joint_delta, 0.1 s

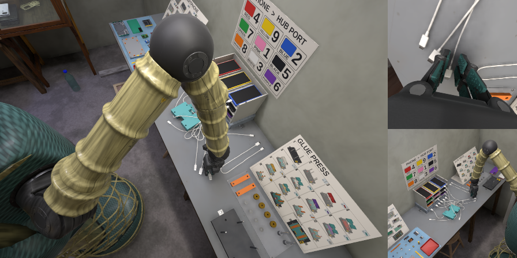R joints 139 10 -26 126 31 -16 76, 517 -471 19, -3 -3 -100, 73 -68 0, 21. Torso joints 653. Base. Camera 191 -501 943, 44 21 -87, 59 -80 10

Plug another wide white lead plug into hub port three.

R495496500498500496503490 B500500500
